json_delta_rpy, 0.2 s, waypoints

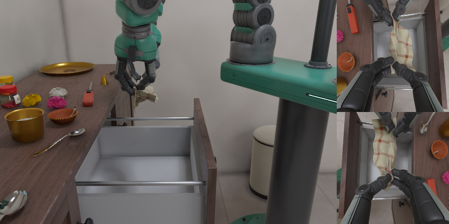R 574 -152 894, 32 24 -92, 85 -51 16, 0, tips 0 -10 146, 12 4 147, -12 3 147. L 640 -59 896, -13 -37 -92, -75 64 -15, 0, tips 0 7 147, 12 -6 148, -12 -6 147. Camera 982 582 1102, -53 -77 -35, -82 57 -1

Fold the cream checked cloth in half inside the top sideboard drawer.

{"right": {"position": {"x": -6.0, "y": 14.8, "z": -49.9}, "rotation": {"roll": -0.1, "pitch": 0.2, "yaw": 0.0}, "thumb": {"thumb_x": 0.0, "thumb_y": 9.0, "thumb_z": -3.4}, "index": {"index_x": 0.0, "index_y": -6.2, "index_z": -2.8}, "middle": {"middle_x": 0.0, "middle_y": -7.6, "middle_z": -2.9}}, "left": {"position": {"x": -5.4, "y": 15.2, "z": -50.2}, "rotation": {"roll": 0.4, "pitch": 0.0, "yaw": 0.0}, "thumb": {"thumb_x": 0.0, "thumb_y": -10.8, "thumb_z": -4.8}, "index": {"index_x": 0.0, "index_y": 10.0, "index_z": -4.1}, "middle": {"middle_x": 0.0, "middle_y": 8.3, "middle_z": -3.4}}}
